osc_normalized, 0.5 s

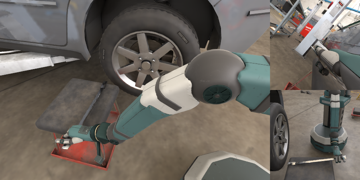R 679 405 444, 36 27 -89, 78 43 45, 0, tips 57 100 78, 22 52 80, 5 47 78. Camera 304 430 1038, 50 -51 -70, -69 -72 2

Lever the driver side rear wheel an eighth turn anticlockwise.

[-0.204, -0.147, 0.641, -0.009, -0.027, 0.013, 1.00, 0.013, -0.007, 0.001, -0.001, -0.007, -0.011, 0.001, -0.009, -0.012]
